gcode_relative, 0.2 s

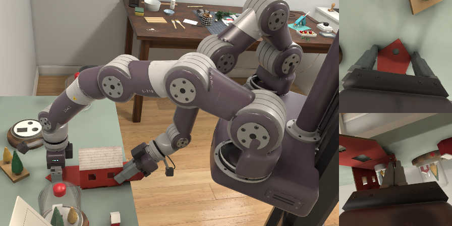R 387 127 38, 57 53 -63, -59 80 13, 6. L 566 191 12, 0 0 -100, 59 -81 0, 86. Base. Camera 77 770 800, 23 -79 -57, -92 -37 15

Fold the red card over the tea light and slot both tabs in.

T1 G91 G1 X-0.2 Y0.3 Z-1.8 A-1.6 B-0.9 C-0.1 S5.3
T2 G91 G1 X0.0 Y0.0 Z0.0 A0.0 B0.0 C0.0 S75.7
